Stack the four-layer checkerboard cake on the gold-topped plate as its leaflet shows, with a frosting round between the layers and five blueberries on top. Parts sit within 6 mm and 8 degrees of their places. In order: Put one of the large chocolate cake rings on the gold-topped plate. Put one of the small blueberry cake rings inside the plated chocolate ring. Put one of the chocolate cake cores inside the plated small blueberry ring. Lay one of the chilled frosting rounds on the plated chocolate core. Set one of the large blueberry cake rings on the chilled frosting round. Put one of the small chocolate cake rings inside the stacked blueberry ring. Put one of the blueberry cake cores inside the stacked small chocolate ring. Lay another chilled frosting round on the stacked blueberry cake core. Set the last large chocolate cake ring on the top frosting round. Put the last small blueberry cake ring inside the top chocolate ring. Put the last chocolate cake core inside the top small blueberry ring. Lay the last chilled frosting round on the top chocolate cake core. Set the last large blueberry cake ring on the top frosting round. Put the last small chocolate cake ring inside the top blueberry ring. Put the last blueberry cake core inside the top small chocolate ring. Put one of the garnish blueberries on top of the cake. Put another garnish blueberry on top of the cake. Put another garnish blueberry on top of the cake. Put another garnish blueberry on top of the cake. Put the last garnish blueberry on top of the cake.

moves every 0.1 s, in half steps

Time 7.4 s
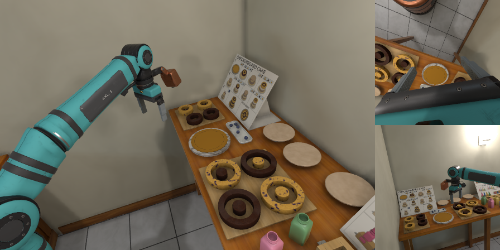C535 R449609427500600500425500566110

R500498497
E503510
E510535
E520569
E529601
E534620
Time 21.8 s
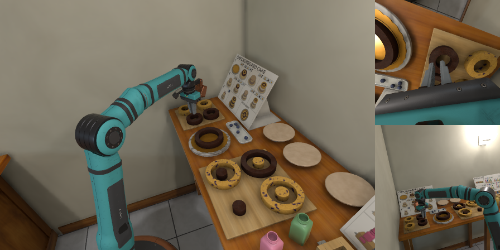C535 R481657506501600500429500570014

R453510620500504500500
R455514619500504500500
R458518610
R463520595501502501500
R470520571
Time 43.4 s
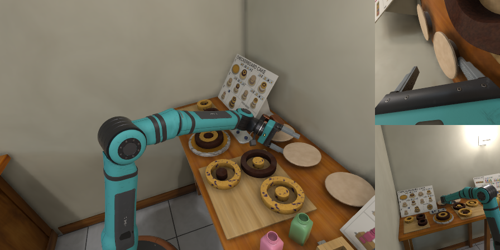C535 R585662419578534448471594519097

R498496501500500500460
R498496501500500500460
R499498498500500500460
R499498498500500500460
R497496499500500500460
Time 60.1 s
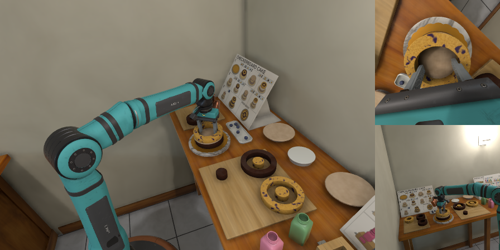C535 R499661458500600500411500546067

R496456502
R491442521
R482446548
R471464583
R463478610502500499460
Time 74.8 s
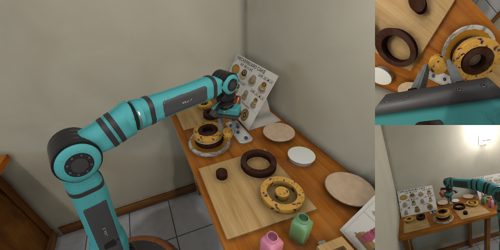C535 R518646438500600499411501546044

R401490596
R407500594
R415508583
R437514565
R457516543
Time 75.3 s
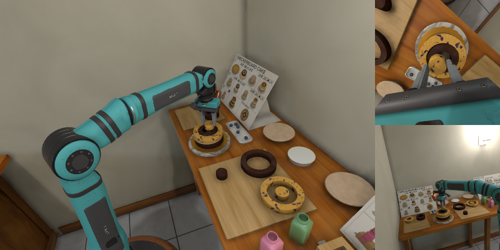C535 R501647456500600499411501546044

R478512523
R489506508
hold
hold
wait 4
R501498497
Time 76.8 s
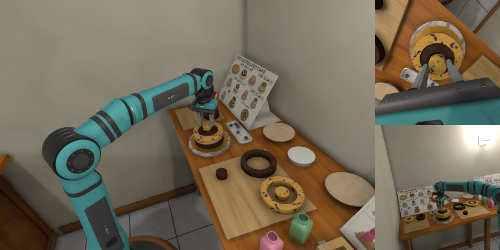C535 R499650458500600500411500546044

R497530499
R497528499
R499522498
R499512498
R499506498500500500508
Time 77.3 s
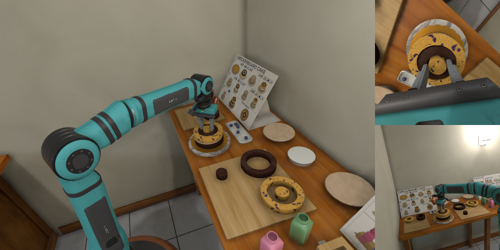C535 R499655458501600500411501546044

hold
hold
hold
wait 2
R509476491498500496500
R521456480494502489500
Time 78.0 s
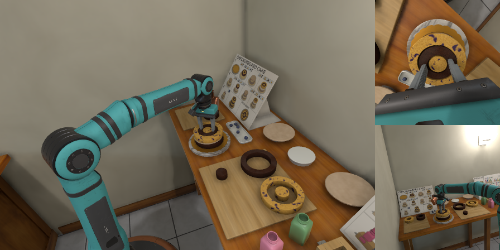C535 R499654458502600499411502546052

R551446455487502480500
R578456434482504471500
R603472416478504467500
R614484407478504464529
R617494405477504462500
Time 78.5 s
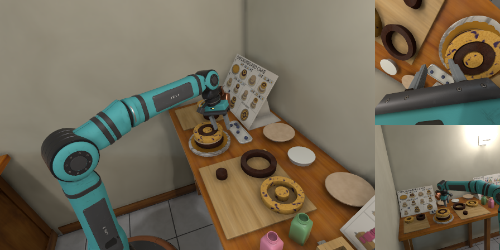C535 R518647443522596486416526547064

R618500403476504461500
R616504405476506461500
R616506404476506461500
R614508406475504461500
R614512407475504461500
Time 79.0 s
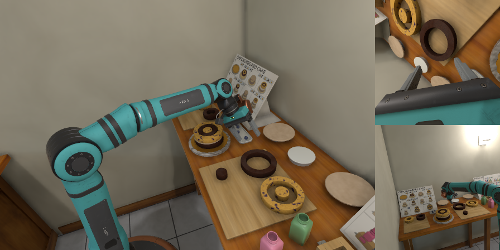C535 R543649422546583469429556543081

R614514406475504462500
R615514407476504461500
R612516408476504461500
R612516407476504461500
R610518409475504461500
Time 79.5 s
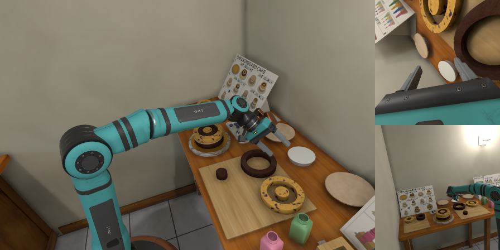C535 R568652402565561454449579533081

R608520409475504461500
R608524410476504460500
R605526413477504462500
R598528420480502468500
R585530429483502473500
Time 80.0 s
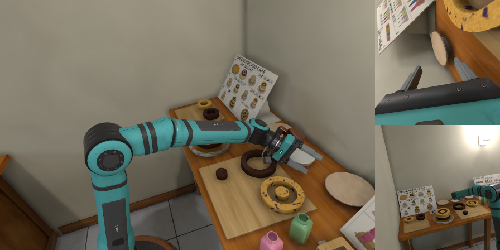C535 R591658384576535444472594520081

R562526446
R542520463
R520510480498500497500
hold
hold
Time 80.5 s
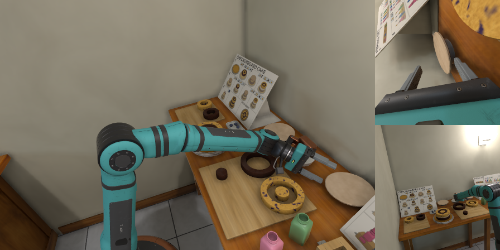C535 R599662378577528443477596517081

R497496500
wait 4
R496496501
hold
hold
hold
R506498495
R513500490499500498500
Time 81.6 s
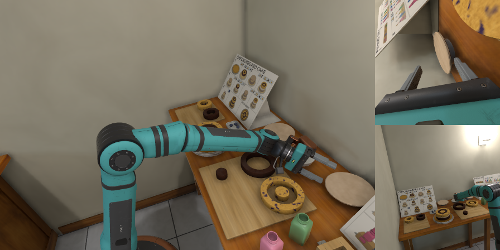C535 R599662377577528443478596517081

R519504485
R518504484
R516504485
R513502488
hold
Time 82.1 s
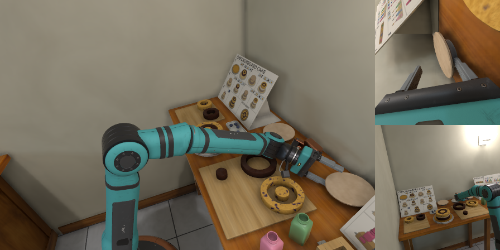C535 R603663374577528443478596517081

hold
R499496498
R499496498500500500460
R499496498500500500460
R497496500500500500460
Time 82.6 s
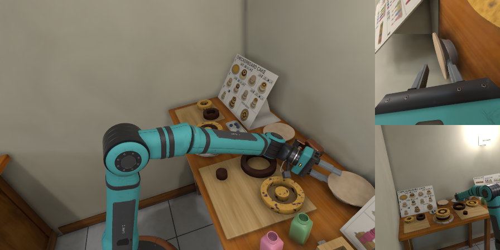C535 R604663374577528443478596516034

R497496500500500500469
hold
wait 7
R497496500500500500495
hold
hold
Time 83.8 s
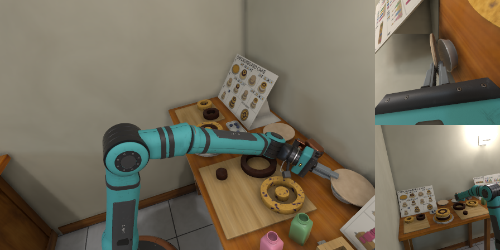C535 R604663374577528443478596516008

hold
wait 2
R499488498496500495500
R502476496492500489500
R504460495489500486500
R503444498490500487500
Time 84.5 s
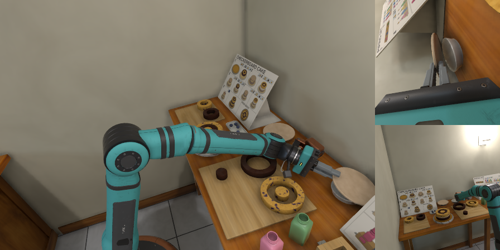C535 R604660373578521442483598512009

R487438509493500490500
R461440529495500494500
R434448549496498495500
R412452566496498495500
R401456574496498495500
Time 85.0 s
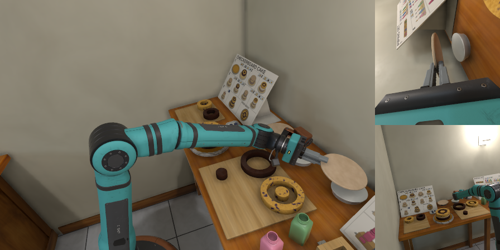C535 R594648382580516442487599509009

R397460579
R396466581498498497500
R394468582499498496500
R394472582498498497500
R394474583498498497500
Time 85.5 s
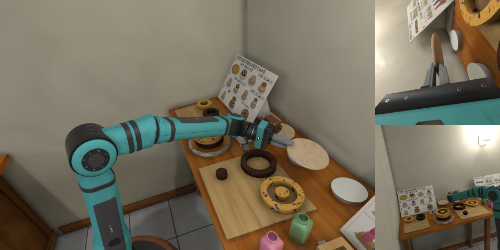C535 R571642399581513443489599507009

R394478582498498497500
R393478584498498497500
R392480583498498497500
R392482583498498497500
R394486583499498496500
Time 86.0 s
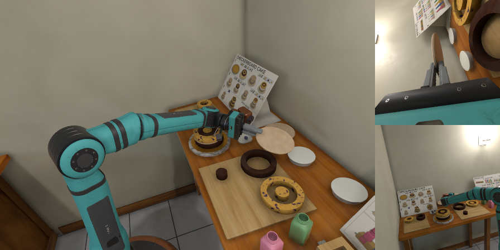C535 R548638417582510444491599506009

R394488583497498495500
R393488585
R392490582498500497500
R393490584498500497500
R394492583498498497500
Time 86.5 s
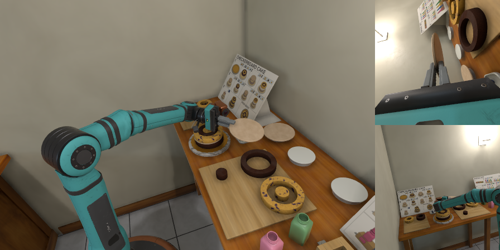C535 R526636436583507445494600504009

R395496583498498497500
R393498581498498497500
R392500584498498497500
R392504583498498497500
R399508579498500497500
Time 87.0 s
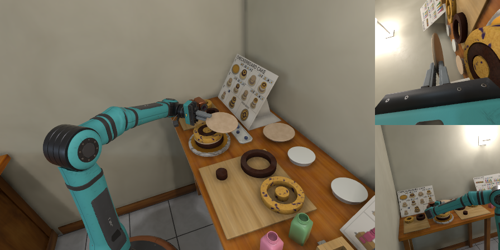C535 R502636454584505446496600502009

R408510572498500497500
R425510558
R446510542
R468508524
R485504511
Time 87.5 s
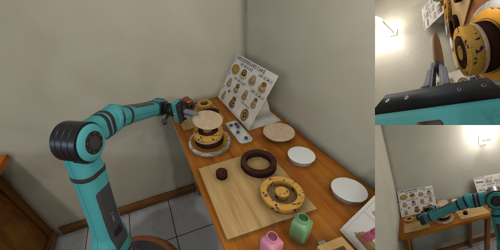C535 R489639464584503446497600502009

hold
hold
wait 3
R502498496
hold
hold
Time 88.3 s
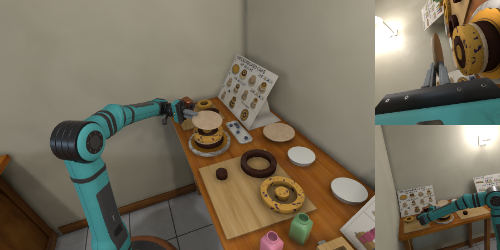C535 R489639465584504446497600502009

hold
R500512496508500509500
R500528496514500520500
R501534494515500521500
R502530496511500517513
R501518497
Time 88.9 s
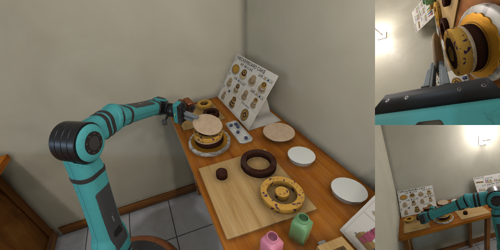C535 R489644464583516447486599509012

R501508497
hold
R501500497501500502500
R501504497509500513500
R501510497517500525500
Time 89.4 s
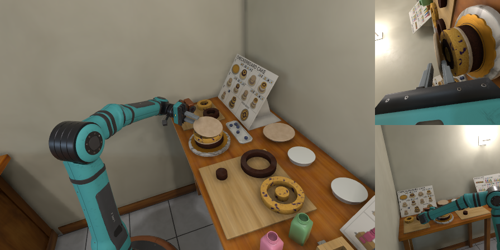C535 R489646464583520447483598511022

R499514496523500535500
R499516496525500539500
R499516498525500539500
R496516500524500537500
R489510505516500525500
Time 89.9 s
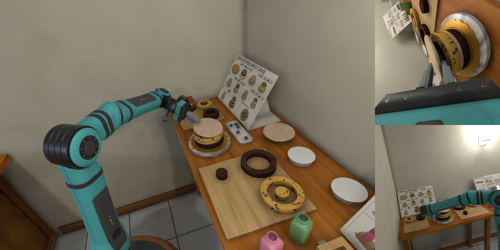C535 R489650464573550453458587527022

R480502510510500512500
R472500516
R469498518
R474498515
R482498509
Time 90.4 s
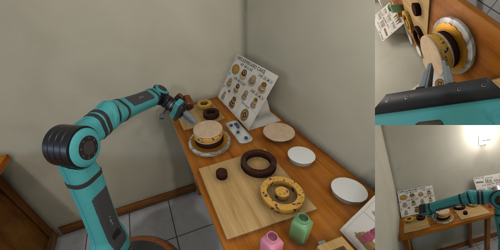C535 R484651468570556455454583530022

hold
hold
hold
R493482500501500502500
R491466501503500505500
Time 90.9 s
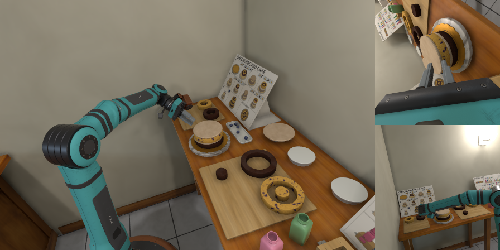C535 R482650469570556455453583530022

R504444488509500513500
R528434470513500520500
R555442445518500527500
R576462429520500530540
R587484417521500532540
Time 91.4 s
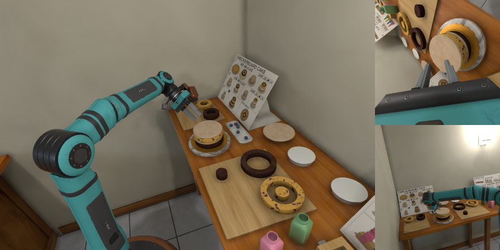C535 R491639460559571462440570539045

R592500414521500532532
R591512412521498532500
R590520415521498532500
R589526417521500532500
R589530417519500530500
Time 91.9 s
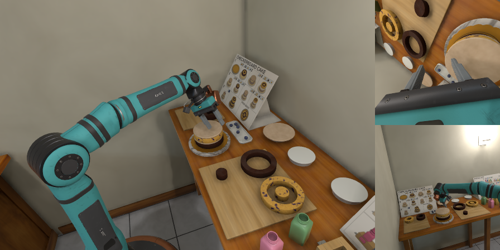C535 R511643442539589475425546548066

R587536416521500529500
R586538416521500529500
R585540417522500531500
R584542420520500532500
R585546422521500532500
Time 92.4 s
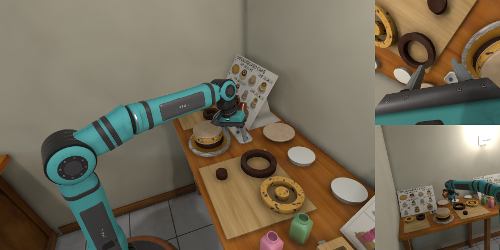C535 R530652424517598490417520553066

R581548422519500530500
R575548428517500527500
R566544436513500520500
R550536452509500513500
R533526467
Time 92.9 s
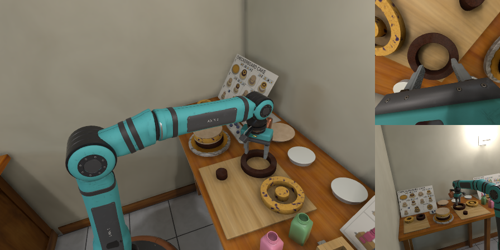C535 R545662411499600501416499554066

R515512483
hold
hold
R499498498
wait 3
R496496500
R494496502
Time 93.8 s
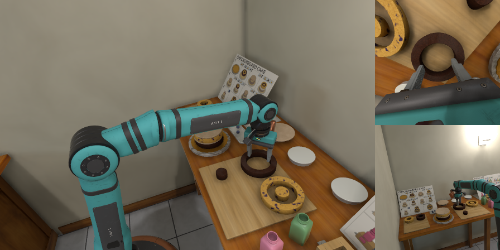C535 R547664409499600501416499554066

hold
hold
hold
R497512502499500498500
R497526502
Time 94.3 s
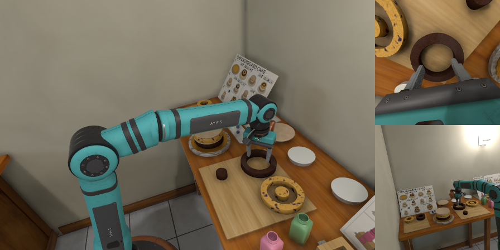C535 R546664409499600500416499554066

R497538502
R498540501
R497532499
R497524499
R497512499
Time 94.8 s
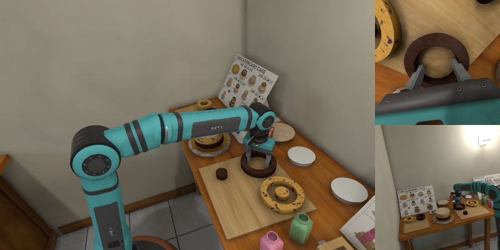C535 R546672410500600500416500554066

R497504499500500500513
hold
hold
R498498501
hold
hold
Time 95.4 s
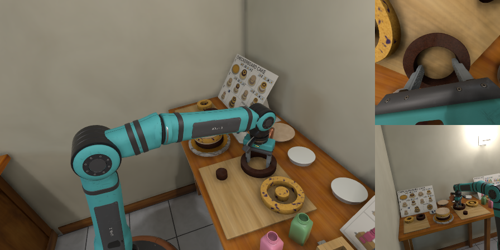C535 R546673410500600500416500554076

hold
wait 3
R493480504
R484460512
R467436530499500498500
R450424548
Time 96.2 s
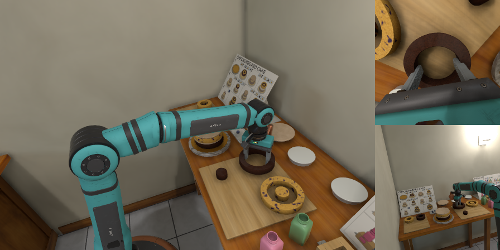C535 R545668412500600500416500554076

R436420563
R428422570
R424430575
R422436578
R419442581
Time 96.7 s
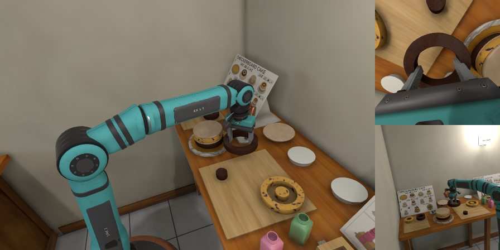C535 R530653427501600499416501554076

R415446583
R415454586
R413460587
R411470588
R413482587
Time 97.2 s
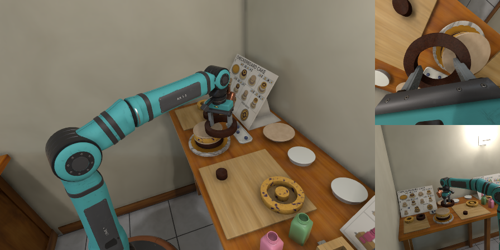C535 R512643445501600499416501554076

R422504578
R435522565
R456534542
R475534523
hold
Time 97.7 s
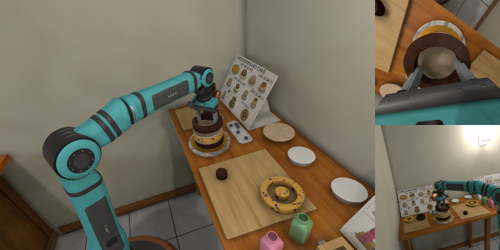C535 R500647458501600499416501554076

R496510500
hold
hold
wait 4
R501496497
hold
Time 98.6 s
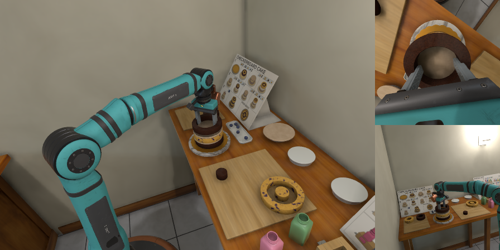C535 R499649458500600499416501554076

hold
hold
R498504501
R498510501502500499500
R498516501
R499514498
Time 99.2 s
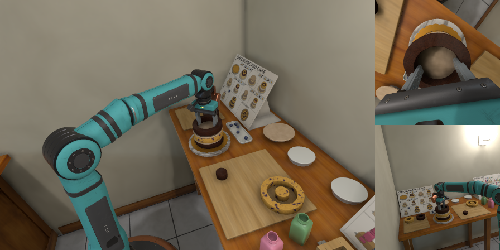C535 R499651458501600500416501554076

R499510498
hold
hold
R499498498500500500491
hold
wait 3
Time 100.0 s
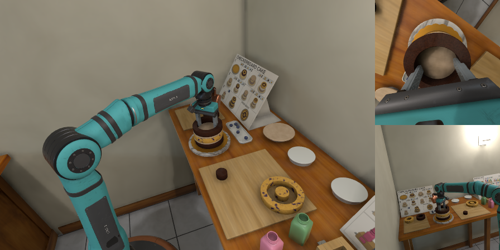C535 R499652458500600500416500554076

hold
hold
hold
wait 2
R497476499
R497458502
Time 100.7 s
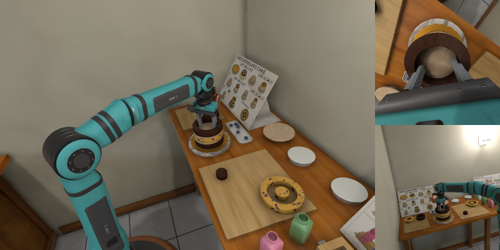C535 R499651458500600500416500554067

R498446523
R498452549
R500468585
R499480614500500500460
R499494631500504500460
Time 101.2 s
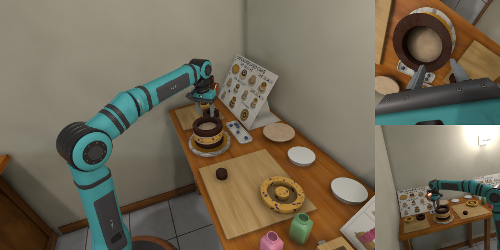C535 R499643474501600500416501554050

R497504637501508502460
R497512635501512502475
R498518634501514502500
R497524633502514499500
R498528633502516499500
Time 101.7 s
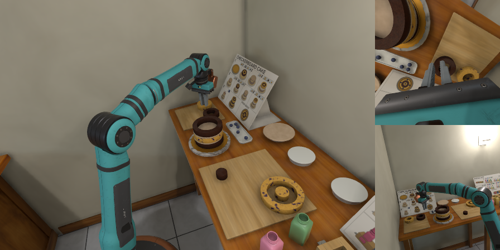C535 R499646500500600500420500560014

R498532632502516499500
R499536631501516502500
R499542629501516502500
R499546626501516502500
R498548616503514500500
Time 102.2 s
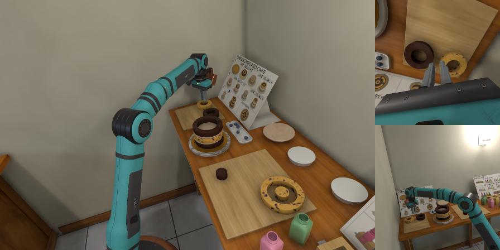C535 R499655532500600500429500570014

R500548600503512500500
R499540575
R500530550500504500500
R499516524500502500500
hold
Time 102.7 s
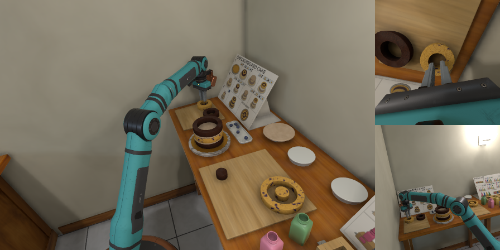C535 R499663546500600500432500574014

hold
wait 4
R501496496
hold
hold
hold
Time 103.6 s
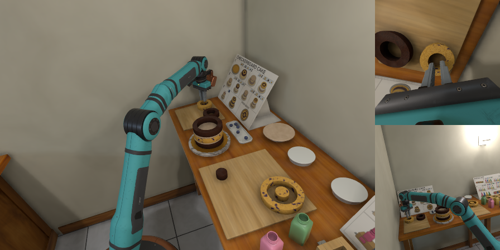C535 R499663545500600500432500574014

R503512497
R503528497
R503540497
R503540497
R501532496
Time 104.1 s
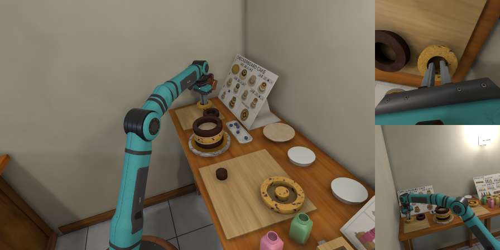C535 R500670545500600500432500574014

R500524497
R500512497
R500504497500500500515
hold
R500498497
